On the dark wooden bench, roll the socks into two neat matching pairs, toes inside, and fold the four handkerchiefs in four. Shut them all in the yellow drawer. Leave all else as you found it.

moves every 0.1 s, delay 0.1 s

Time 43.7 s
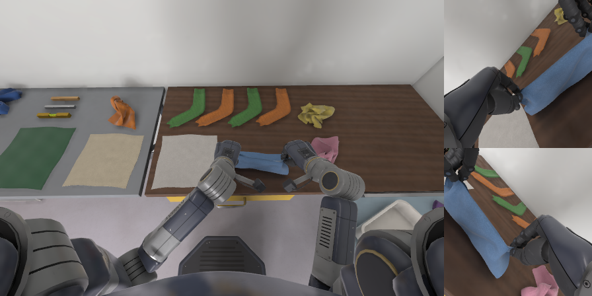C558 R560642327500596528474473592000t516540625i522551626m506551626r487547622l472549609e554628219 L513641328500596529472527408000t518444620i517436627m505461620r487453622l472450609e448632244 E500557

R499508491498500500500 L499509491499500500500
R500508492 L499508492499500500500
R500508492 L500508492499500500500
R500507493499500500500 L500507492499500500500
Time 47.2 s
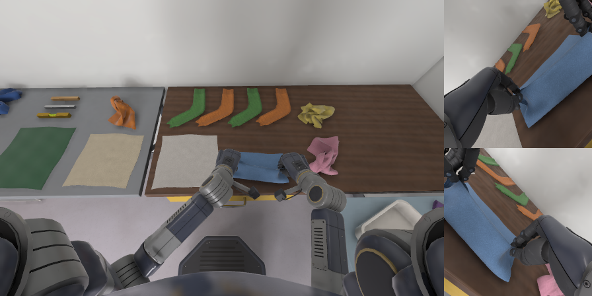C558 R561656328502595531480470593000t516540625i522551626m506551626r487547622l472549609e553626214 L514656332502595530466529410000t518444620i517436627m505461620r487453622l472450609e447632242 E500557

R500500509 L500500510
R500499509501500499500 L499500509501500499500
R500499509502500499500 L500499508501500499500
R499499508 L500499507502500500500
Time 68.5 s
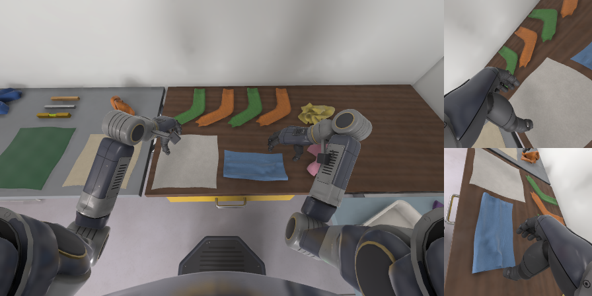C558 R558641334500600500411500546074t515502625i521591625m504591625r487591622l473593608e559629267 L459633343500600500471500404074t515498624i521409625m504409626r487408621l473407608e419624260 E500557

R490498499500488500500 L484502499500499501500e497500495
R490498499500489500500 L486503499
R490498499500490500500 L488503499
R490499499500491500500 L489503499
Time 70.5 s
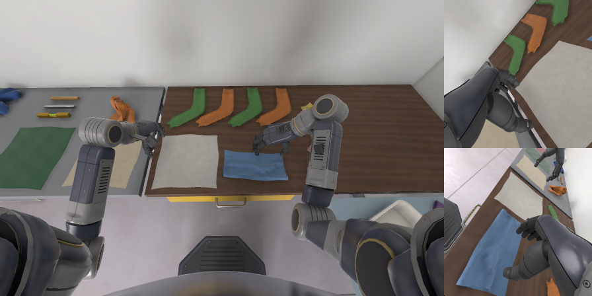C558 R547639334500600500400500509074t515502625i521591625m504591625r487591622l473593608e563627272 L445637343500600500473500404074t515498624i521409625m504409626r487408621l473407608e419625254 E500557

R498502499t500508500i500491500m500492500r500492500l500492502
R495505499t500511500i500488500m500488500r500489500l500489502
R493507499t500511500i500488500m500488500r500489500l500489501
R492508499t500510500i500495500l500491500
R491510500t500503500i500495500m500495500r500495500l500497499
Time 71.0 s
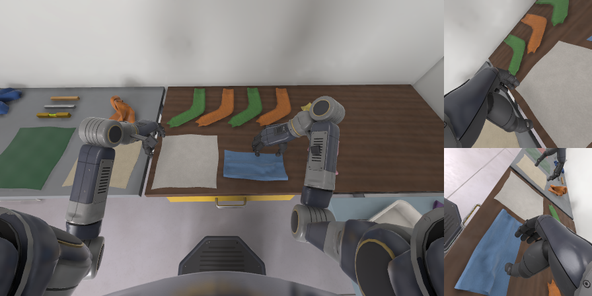C558 R545642334500600500400500509050t515513625i521579625m504579626r488580622l473581610e562628270 L445637343500600500473500404074t515498624i521409625m504409626r487408621l473407608e419625254 E500557

R490511500t500502500i500496500m500496500r500496500l500497500
R490512499t500499500i500499500m500499500l500499500
R490513499500499500500t501511498i500495499m500497499
R490514499t500503500i500499500m500499500
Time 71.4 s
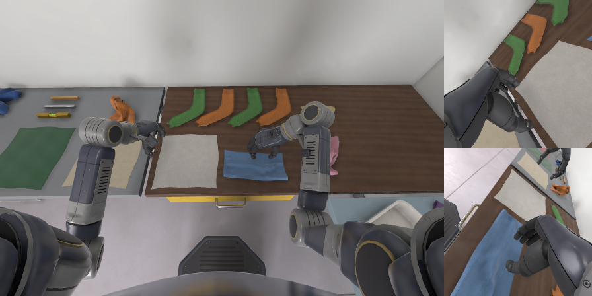C558 R540647335500600500400500509044t515516625i521575625m504575625r488576622l473577609e561629268 L445637343500600500473500404074t515498624i521409625m504409626r487408621l473407608e419625254 E500557

R492514500t500508499i500495500m500497500
R495515499t499497500i500502500m500501500
R497514499t500497500i500502500m500501500
R499513499
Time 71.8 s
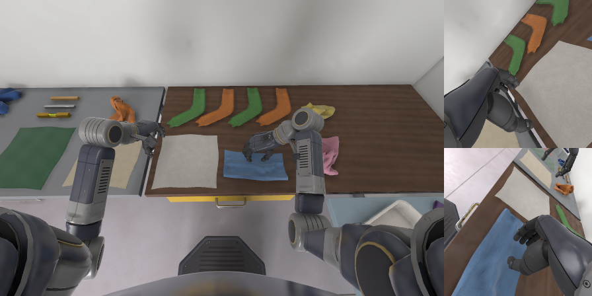C558 R537654335500600500400500508036t515522624i521573625m504574625r488575622l473577609e560629266 L445637343500600500473500404074t515498624i521409625m504409626r487408621l473407608e419625254 E500557

R500511499
R501510499
R501509499
R500507499
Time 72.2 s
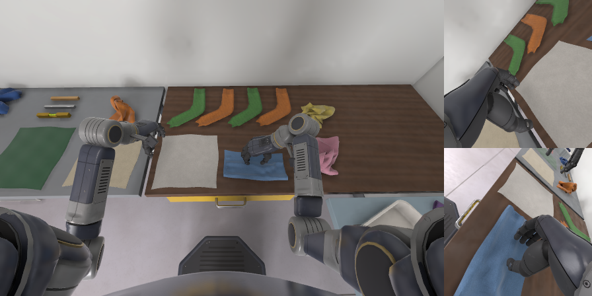C558 R537659335500600500400500508040t515519624i521574625m504574625r488575622l473577609e560630264 L445637343500600500473500404074t515498624i521409625m504409626r487408621l473407608e419625254 E500557

R500506499
R500505499
R500503499
hold
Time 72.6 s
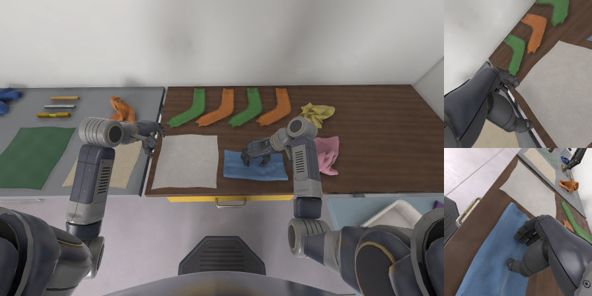C558 R537662335500600500400500508040t515519624i521574625m504574625r488575622l473577609e560630264 L445637343500600500473500404074t515498624i521409625m504409626r487408621l473407608e419625254 E500557

R501500499
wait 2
R500500500
hold
R500501499
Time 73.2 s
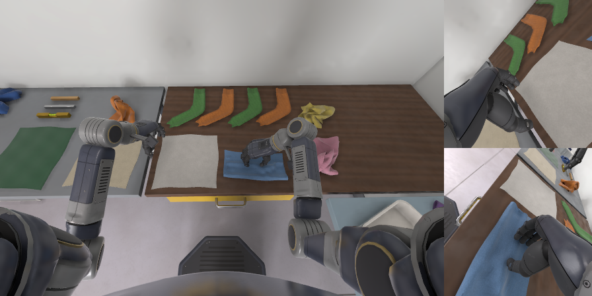C558 R537662335500600500400500508040t515519624i521574625m504574625r488575622l473577609e560630264 L445637343500600500473500404074t515498624i521409625m504409626r487408621l473407608e419625254 E500557

hold
R500501499
R500501499
R500501499
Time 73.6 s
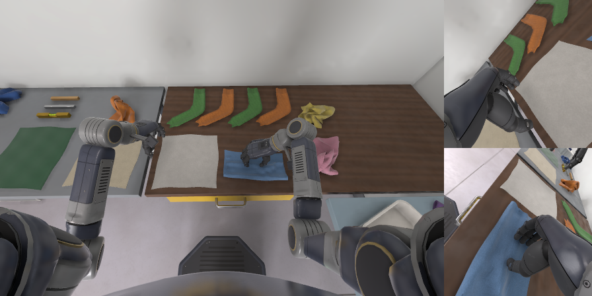C558 R537663335500600500400500508040t515519624i521574625m504574625r488575622l473577609e560630263 L445637343500600500473500404074t515498624i521409625m504409626r487408621l473407608e419625254 E500557

R501501499
R501501499
R500501499
R500501499
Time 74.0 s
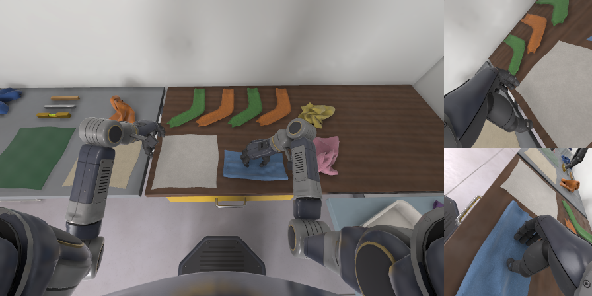C558 R537663335500600500400500508040t515519624i521574625m504574625r488575622l473577609e560630263 L445637343500600500473500404074t515498624i521409625m504409626r487408621l473407608e419625254 E500557

R500501499
R501501499
hold
hold
R500500499t500504500i500496500m500496500r500495500l500497500
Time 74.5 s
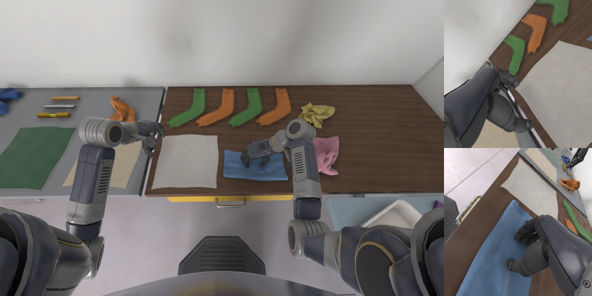C558 R537664335500600500400500508040t515519624i521574625m504575625r488575622l473577609e560630263 L445637343500600500473500404074t515498624i521409625m504409626r487408621l473407608e419625254 E500557

R500501499m500495500r500494500l500496500
Rt500504500i500495500m500495500r500494500l500496500
R500502499t500504500i500495500m500495500r500494500l500496500
Ri500495500m500495500r500494500l500495500
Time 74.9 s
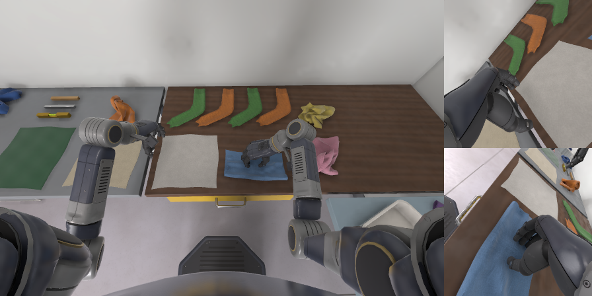C558 R537664335500600500400500508031t515523624i521569625m504569625r488568622l472572609e560630263 L445637343500600500473500404074t515498624i521409625m504409626r487408621l473407608e420625254 E500557

R501502499t500504500i500495500m500495500r500494500l500495500
Rt500504500i500495500m500495500r500494500l500495500
Rt500504500i500495500m500495500r500494500l500495500
Rt500505500i500495500m500495500r500494499l500494500
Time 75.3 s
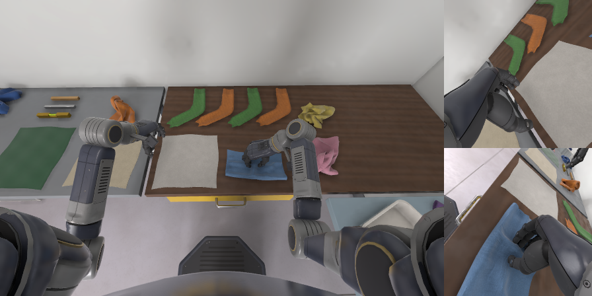C558 R537664335500600500400500508022t515526624i521563625m504563625r488560622l472566609e560630263 L445637343500600500473500404074t515498624i521409625m504409626r487408621l473407608e420625254 E500557

Rt500505500i500495500m500495500r500494499l500494500
Rt500505500i500495500m500495500r500494500l500494500
Rt500506500i500494500m500495500l500494500
Rt500506500i500494500m500495500r500495500l500494500
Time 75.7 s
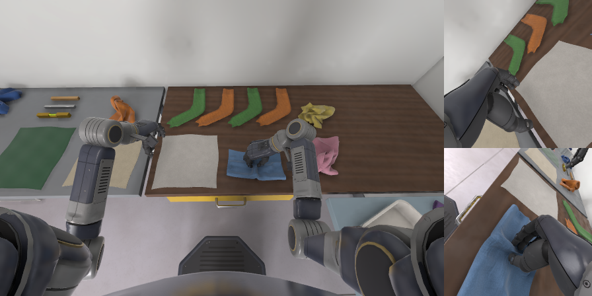C558 R537664335500600500400500508012t515530625i521558626m504557625r488553622l472558610e560630263 L445637343500600500473500404074t515498624i521409625m504409626r487408621l473407608e419625254 E500557

R500502499t500507500i500494500m500495500r500494500l500494500
Rt500507499i500493499m500494500l501494500
R501502499t500507500i500493499m500495500l501495500
Rt500507499i500494498m500494499
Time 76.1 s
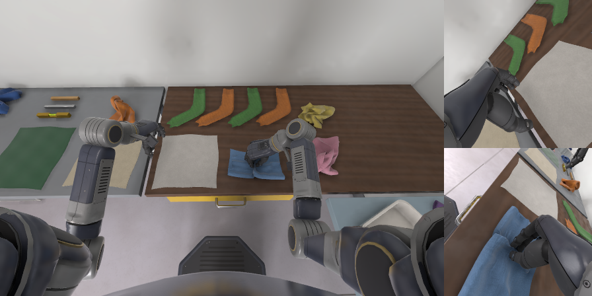C558 R537664335500600500400500508001t515535625i521552626m504551626r487547622l472550610e560630263 L445637343500600500473500404074t515498624i521409625m504409626r487408621l473407608e419625254 E500557

Rt500510497i499494498m500497499
Rt502527489i498485494m501492496
R501502499t505539480i497477490m502489494
Rt506543476i498474487m502488493
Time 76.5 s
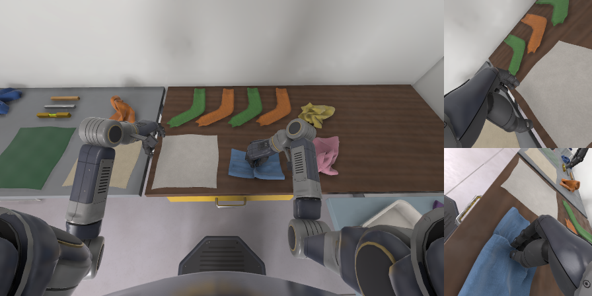C558 R537664335500600500400500508000t515536625i521551626m506550626r488547622l473549610e560630263 L445637343500600500473500404074t515498624i521409625m504409626r487408621l473407608e420625254 E500557

hold
Ri497476488
hold
R500502499
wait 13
R500500499
R500496499500500501500
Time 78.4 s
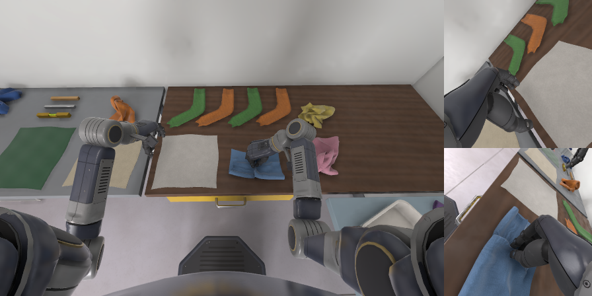C558 R537664335500600500400500508000t515536625i521551626m502550626r488547622l473549610e560630263 L445637343500600500473500404074t515498624i521409625m504409626r487408621l473407608e419625254 E500557

R500493499
R501490499501500502500
R501489499
R501488499500500502500
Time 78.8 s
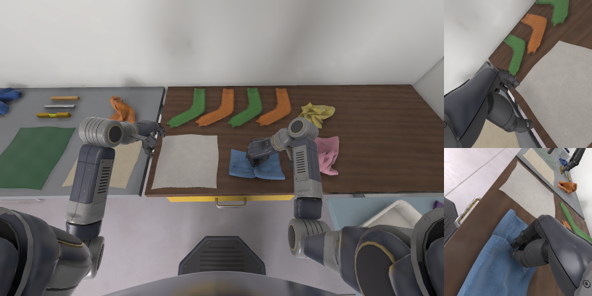C558 R537660335498600501400498508000t515537625i521551626m502550626r488547622l473549610e560630263 L445637343500600500473500404074t515498624i521409625m504409626r487408621l473407608e419625254 E500557

R500486499
R500484499500500502500
R501482499500500503500
R501481499500501503500
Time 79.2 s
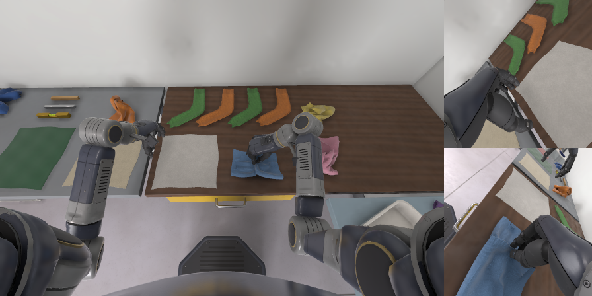C558 R537653335495600500400495508000t515537625i521551626m502549626r488547622l473549610e560629265 L445637343500600500473500404074t515498624i521409625m504409626r487408621l473407608e419625254 E500557

R501481499501501504500
R501480499501502505500
R502479499501502505500
R501479499500502504500
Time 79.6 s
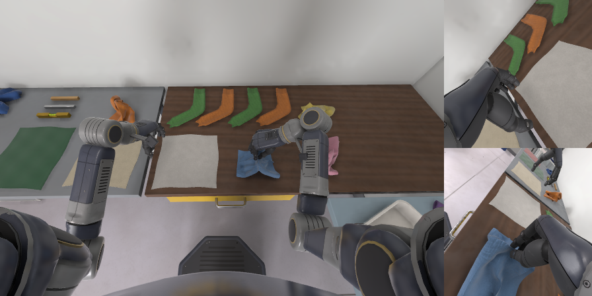C558 R537645335488599502401488511000t515537625i521551626m502550626r488547622l473549610e561629267 L445637343500600500473500404074t515498624i521409625m504409626r487408621l473407608e419625254 E500557

R501480498500502504500
R501482498500502505500
R501483498501502504500
R501484499501501504500
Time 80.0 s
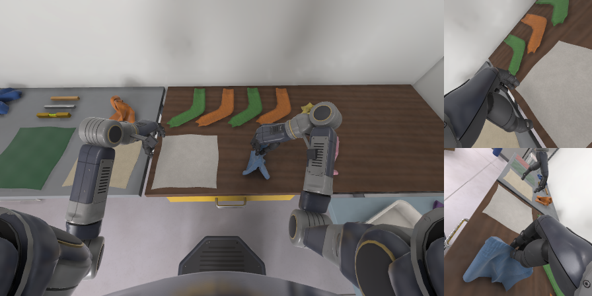C558 R537636334482598503403482514000t515537625i521551626m502549626r488547622l473549610e561628268 L445637343500600500473500404074t515498624i521409625m504409626r487408621l473407608e419625254 E500557

R501485499500501504500
R501487499500501503500
R501489498500501502500
R501490498500501502500
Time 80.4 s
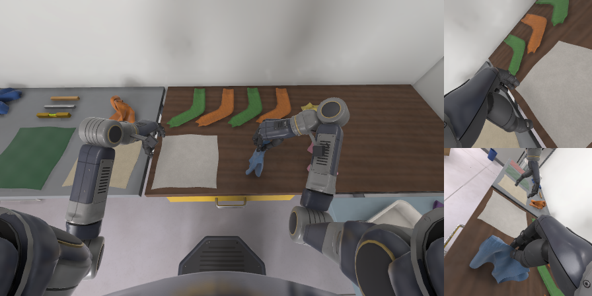C558 R537631334478597504404477515000t515537625i521551626m502549626r488547622l473549610e561628270 L445637343500600500473500404074t515498624i521409625m504409626r487408621l473407608e419625254 E500557

R501492499500501502500
R501493499500501502500
R500495499
hold
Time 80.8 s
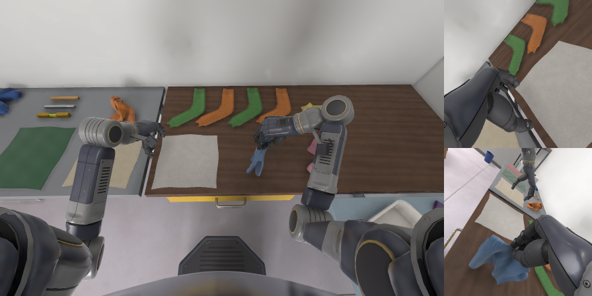C558 R537628334475597504405475516000t515537625i521551626m502549626r488547622l473549610e561627271 L445637343500600500473500404074t515498624i521409625m504409626r487408621l473407608e419625254 E500557

R500500499
hold
hold
hold
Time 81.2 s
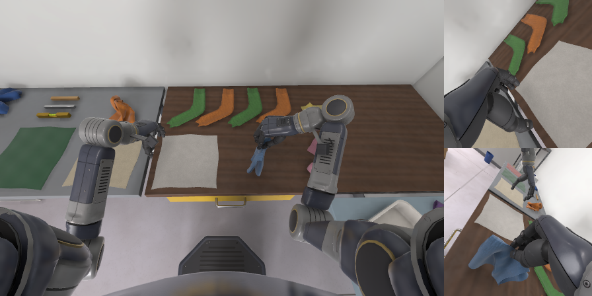C558 R537628334475597504405475516000t515537625i521551626m502549626r488547622l473549610e561627271 L445637343500600500473500404074t515498624i521409625m504409626r487408621l473407608e419625254 E500557

hold
hold
hold
hold
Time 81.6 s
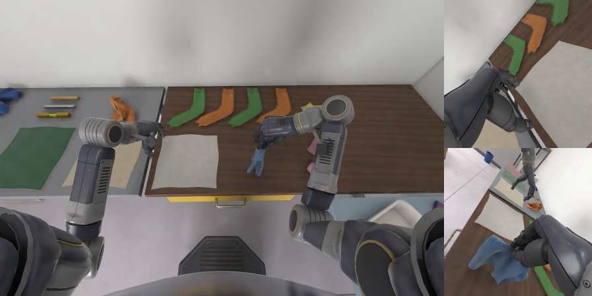C558 R537628334475597504405475516000t515537625i521551626m502549626r488547622l473549610e561627271 L445637343500600500473500404074t515498624i521409625m504409626r487408621l473407608e419625254 E500557

hold
hold
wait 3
R500499501501502500500
R499499502501505500500
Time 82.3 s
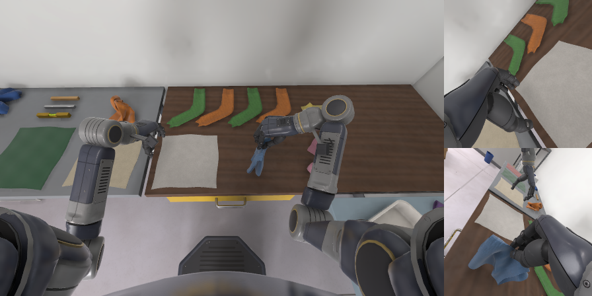C558 R537628335475597505405475517000t515537625i521551626m502549626r488547622l473549610e561628271 L445637343500600500473500404074t515498624i521409625m504409626r487408621l473407608e419625254 E500557

R498499502500505500500
R498499502500505500500
R498499503500505500500
R499499503500506500500
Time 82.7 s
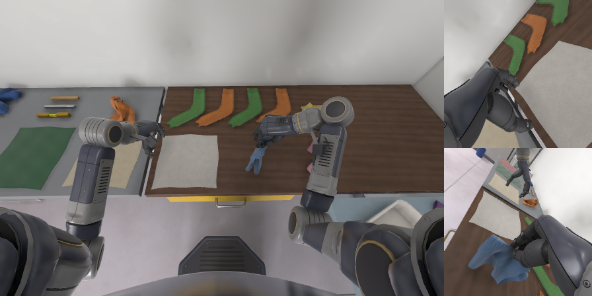C558 R536628336476597507406475525000t515537625i521551626m502549626r488547622l473549610e561628270 L445637343500600500473500404074t515498624i521409625m504409626r487408621l473407608e419625254 E500557

R499499503500506500500
R498499503500506500500
R498499503501506500500
R498499503501506500500
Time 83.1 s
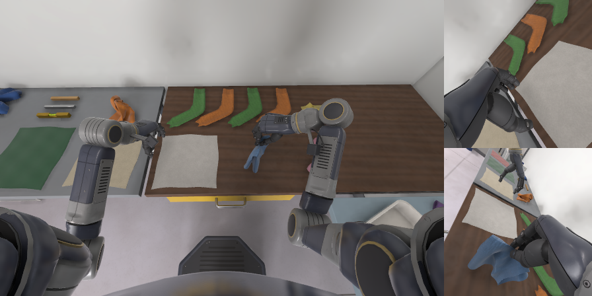C558 R536627338477597509409475533000t515537625i521551626m502549626r488547622l473549610e560629268 L445637343500600500473500404074t515498624i521409625m504409626r487408621l473407608e419625254 E500557

R498499503500506500500
R498499504500506500500
R497499504500507500500
R497499504500507500500
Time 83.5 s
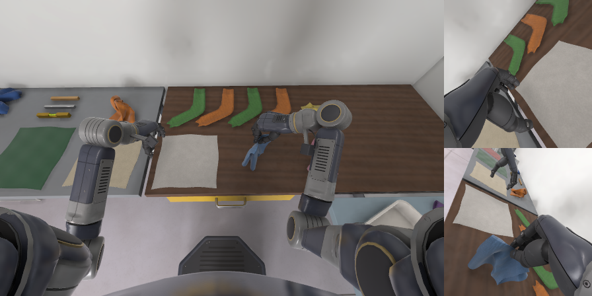C558 R535627340478597511413475542000t515537625i521551626m502549626r488547622l473549610e559629267 L445637343500600500473500404074t515498624i521409625m504409626r487408621l473407608e419625254 E500557

R497500504500508500500
R497499504501508500500
R497499504501508500500
R497499505500508500500
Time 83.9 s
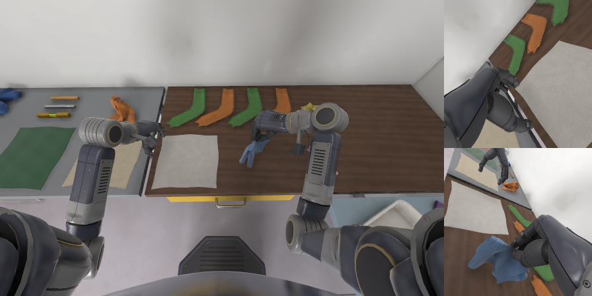C558 R533627343479597514418475552000t515537625i521551626m502549626r488547622l473549610e558630265 L445637343500600500473500404074t515498624i521409625m504409626r487408621l473407608e419625254 E500557

R497500506500509500500
R497499506500510500500
R496499505500510500500
R496499505501510500500
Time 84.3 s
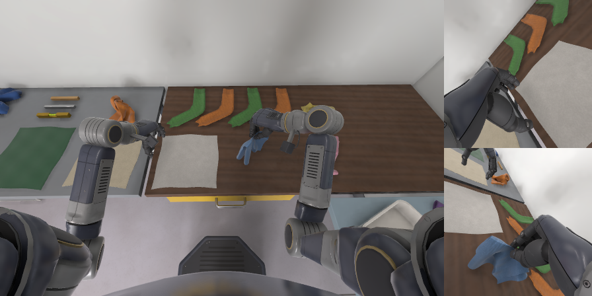C558 R532627346482597516427476563000t515537625i521551626m502549626r488547622l473549610e557630263 L445637343500600500473500404074t515498624i521409625m504409626r487408621l473407608e419625254 E500557

R496500506501510500500
R495500507500511500500
R495499507500511500500
R495499508500511500500
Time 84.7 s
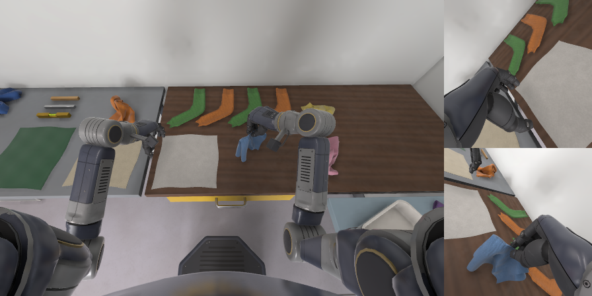C558 R530627349485597519438476574000t515537625i522551626m502549625r488547622l473549610e556631261 L445637343500600500473500404074t515498624i521409625m504409626r487408621l473407608e419625254 E500557

R494500509501512500500
R493500509501512500500
R493501510500513500500
R492501511500513500500
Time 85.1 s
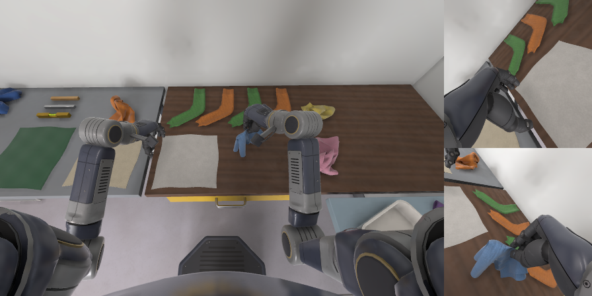C558 R527628354489597522453475585000t514537625i522551626m502549625r488547622l473549610e555631261 L445637343500600500473500404074t515498624i521409625m504409626r487408621l473407608e419625254 E500557

R491502511501513500500
R492502511501513500500
R492502511500514500500
R493503510500514500500
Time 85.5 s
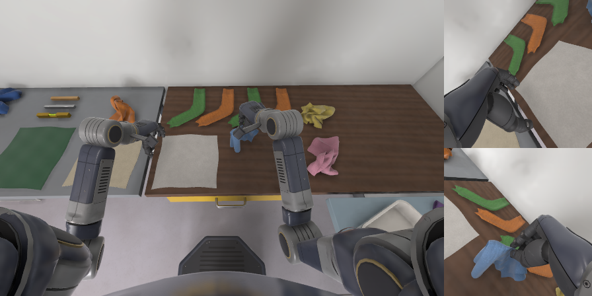C558 R523629360493597524471475592000t515537625i522551626m502549625r488547622l473549610e553630263 L445637343500600500473500404074t515498624i521409625m504409626r487408621l473407608e419625254 E500557

R494504508500514500500
R495503506501514500500
R496503503501513500500
R498505500501511500500
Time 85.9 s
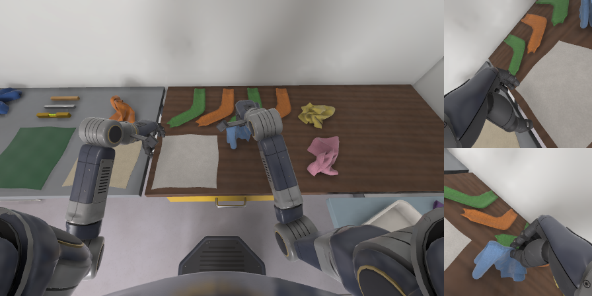C558 R521631363499597525491475596000t515538625i522551626m502548625r488547622l473549610e551630264 L445637343500600500473500404074t515498624i521409625m504409626r487408621l473407608e420625254 E500557

R500508496501507500500
R501510491501503500500
R501512488502502501500
R501513487m503490495
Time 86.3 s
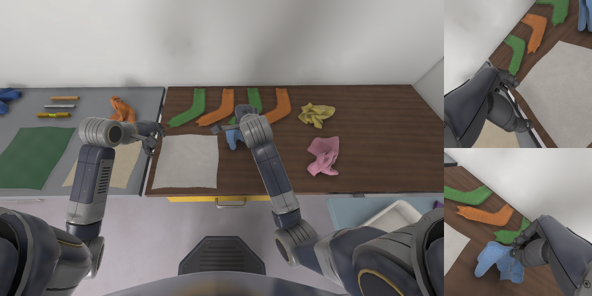C558 R521635360500596527498473596000t516539624i522552626m502547624r488547622l473549610e552631259 L445637343500600500473500404074t515498624i521409625m504409626r487408621l473407608e420625254 E500557

R501509491501501500500
hold
hold
hold
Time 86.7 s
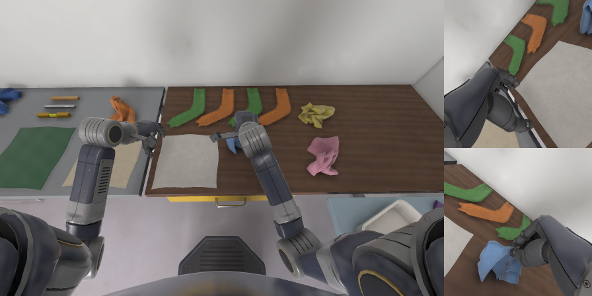C558 R521637358500596528499472596000t516539624i522552626m503546624r488547622l473549610e553631256 L445637343500600500473500404074t515498624i521409625m504409626r487408621l473407608e419625254 E500557

hold
hold
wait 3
R501506492501500500500
R501511486502501500500
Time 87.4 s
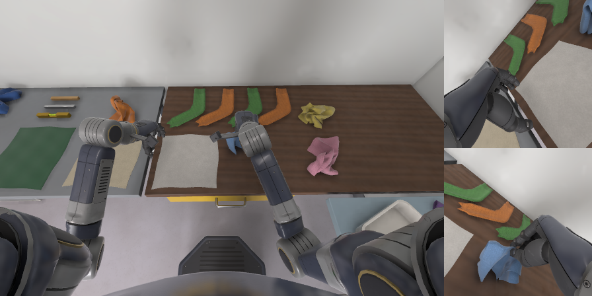C558 R521638357500596528499472596000t516539624i522552626m503546624r488547622l473549610e554632254 L445637343500600500473500404074t515498624i521409625m504409626r487408621l473407608e420625254 E500557

R501511484
R501510485502501500500
R500510486503501500500
R500509486
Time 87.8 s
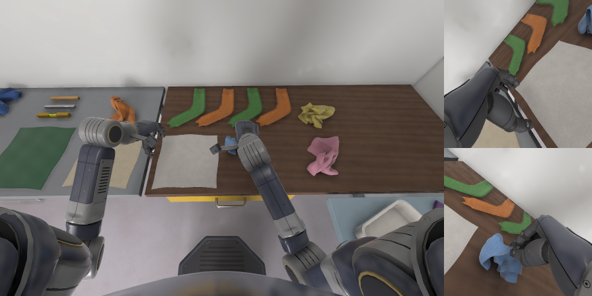C558 R521643351501595532500468595000t516539624i522552626m503546624r488547622l473549610e556632246 L445637343500600500473500404074t515498624i521409625m504409626r487408621l473407608e420625254 E500557

R501508485502500500500
R501507485502500500500
R501507485502500500500
R501507485502500500500
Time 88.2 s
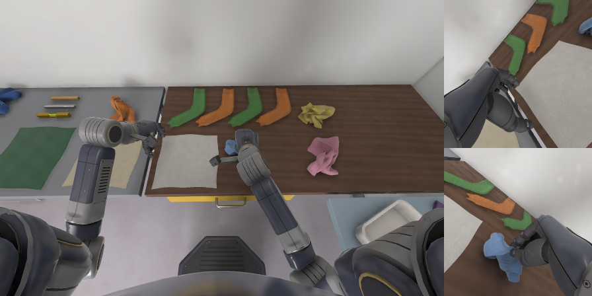C558 R521647345501594534500466594000t516539624i522552626m503546624r488547622l473549610e559632238 L445637343500600500473500404074t515498624i521409625m504409626r487408621l473407608e419625254 E500557

R500507485503500500500
R500507485
R500506486502500500500
R501506487502500501500
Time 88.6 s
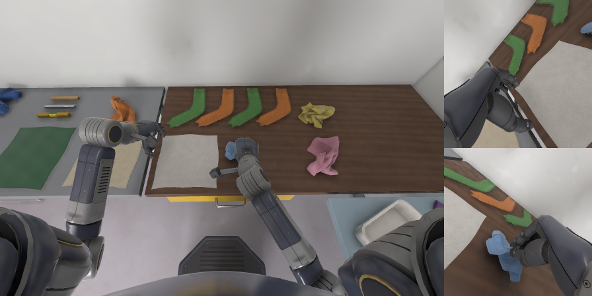C558 R521650339501593538500462593000t516539624i522552626m503546624r488547622l473549610e563631231 L445637343500600500473500404074t515498624i521409625m504409626r487408621l473407608e419625254 E500557

R501506487502500500500
R501506488502500500500
R501505488502500500500
R500505489503500500500
